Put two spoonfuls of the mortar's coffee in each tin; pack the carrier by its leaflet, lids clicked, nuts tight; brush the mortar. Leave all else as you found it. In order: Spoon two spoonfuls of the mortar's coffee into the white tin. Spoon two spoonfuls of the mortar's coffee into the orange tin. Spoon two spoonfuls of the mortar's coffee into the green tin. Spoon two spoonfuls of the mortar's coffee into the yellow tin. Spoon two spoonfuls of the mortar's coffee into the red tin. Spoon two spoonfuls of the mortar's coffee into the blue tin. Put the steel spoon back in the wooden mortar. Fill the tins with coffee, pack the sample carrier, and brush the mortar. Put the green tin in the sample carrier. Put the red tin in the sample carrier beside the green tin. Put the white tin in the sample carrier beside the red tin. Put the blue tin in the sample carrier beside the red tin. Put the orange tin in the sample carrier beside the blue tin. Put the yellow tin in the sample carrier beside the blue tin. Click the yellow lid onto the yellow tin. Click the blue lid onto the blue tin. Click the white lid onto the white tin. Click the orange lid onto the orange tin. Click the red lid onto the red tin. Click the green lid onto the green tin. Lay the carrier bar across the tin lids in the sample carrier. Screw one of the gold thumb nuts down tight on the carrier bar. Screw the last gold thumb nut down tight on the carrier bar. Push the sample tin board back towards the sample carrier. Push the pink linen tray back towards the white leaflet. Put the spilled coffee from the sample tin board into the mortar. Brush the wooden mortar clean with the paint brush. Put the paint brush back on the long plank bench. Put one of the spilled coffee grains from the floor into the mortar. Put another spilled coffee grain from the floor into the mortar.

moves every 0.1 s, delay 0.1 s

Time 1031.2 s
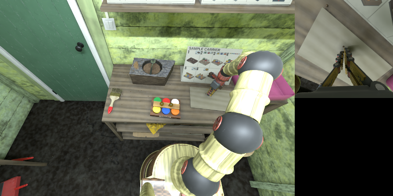C560 R629719385500600500583500556002e590576317 E502560

R495496500500499501500
hold
hold
hold
R499498499
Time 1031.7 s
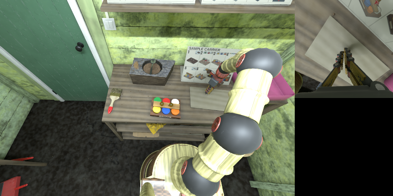C560 R627717386499600500582500557002e590576317 E502560

hold
R502500497
R508502494500502500500
hold
R493494501500499499500
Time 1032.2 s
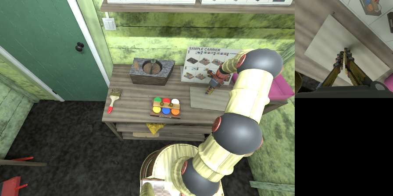C560 R629718384499600500583501556002e592576317 E502560

R474484508500497499500
R457475515500495499500
R449471519500493500500
R447470521500492500500
R447471521500493501500
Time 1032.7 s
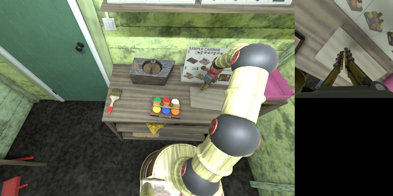C560 R614709391501600500579499562002e582570317 E502560

R447473521500493501500
R446474521500492501500
R445477521500492501500
R445480521500492501500
R444483522500492501500
